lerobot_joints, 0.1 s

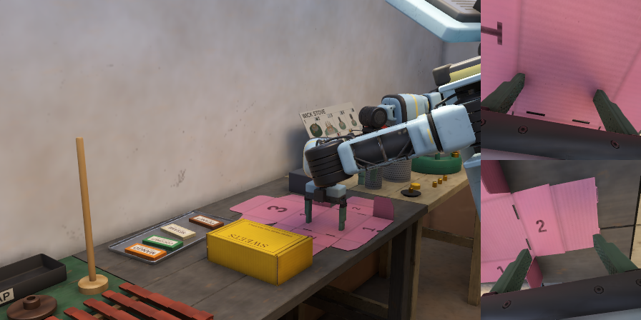R joints 97 48 -91 106 83 -77 59, 465 -206 94, 0 12 -99, 0 -99 -12, 89. L joints 88 16 -89 82 70 -82 -24, 491 46 15, 0 0 -100, -100 2 0, 100. Torso joints 459. Base. Camera -174 1370 572, 58 -78 -24, -81 -59 -2
{"right_j1.pos": 97.4, "right_j2.pos": 47.6, "right_j3.pos": -90.6, "right_j4.pos": 106.0, "right_j5.pos": 82.9, "right_j6.pos": -77.2, "right_j7.pos": 58.5, "right_grip.pos": 81, "left_j1.pos": 88.3, "left_j2.pos": 15.9, "left_j3.pos": -89.5, "left_j4.pos": 81.8, "left_j5.pos": 70.1, "left_j6.pos": -81.7, "left_j7.pos": -23.6, "left_grip.pos": 91, "t1.pos": 459.0, "forward.pos": 0.0, "left.pos": 0.0, "turn_left.pos": 0.0}

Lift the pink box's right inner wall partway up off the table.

{"right_j1.pos": 94.7, "right_j2.pos": 46.9, "right_j3.pos": -92.9, "right_j4.pos": 100.7, "right_j5.pos": 79.0, "right_j6.pos": -75.2, "right_j7.pos": 55.0, "right_grip.pos": 81, "left_j1.pos": 87.4, "left_j2.pos": 15.6, "left_j3.pos": -89.9, "left_j4.pos": 80.6, "left_j5.pos": 69.6, "left_j6.pos": -80.5, "left_j7.pos": -24.1, "left_grip.pos": 91, "t1.pos": 457.6, "forward.pos": 0.0, "left.pos": 0.0, "turn_left.pos": 0.0}
